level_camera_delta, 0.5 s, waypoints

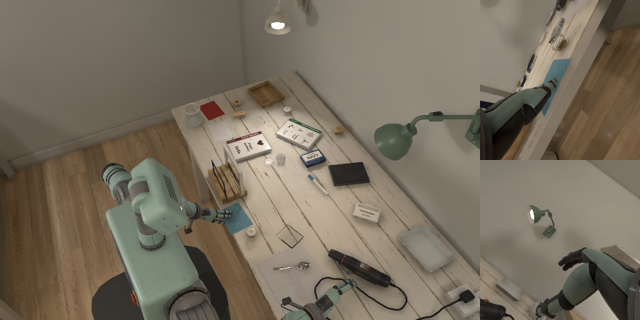R 230 1190 549, 60 64 48, 60 -76 26, 73, tips 13 -3 104, 18 82 105, 3 82 106. L -210 1475 1005, -4 97 22, -96 2 -26, 26, tips 47 -87 62, 23 -122 80, 4 -129 85. Base. Camera 1462, -4 74 67, 100 6 0

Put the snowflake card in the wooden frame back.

R500500501500500500501t499500501i500500500m500500500 L490502497499500504484i501513512m501504505 B500500500
